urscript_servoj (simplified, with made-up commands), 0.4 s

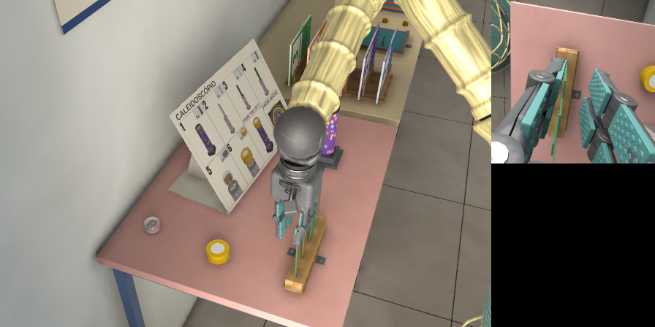R joints 143 42 50 124 -58 -71 5, 572 -151 205, 0 0 -100, 85 -53 0, 26. Torso joints 492. Camera 681 523 964, -2 -75 -66, -100 4 -1
servoj([2.4912, 0.7323, 0.8735, 2.1626, -1.0148, -1.2469, 0.0830])
rq_move(196)
set_torso([0.492])

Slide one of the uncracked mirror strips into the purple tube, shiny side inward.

servoj([2.4557, 0.7671, 0.8586, 2.2093, -1.0864, -1.2264, -0.0244])
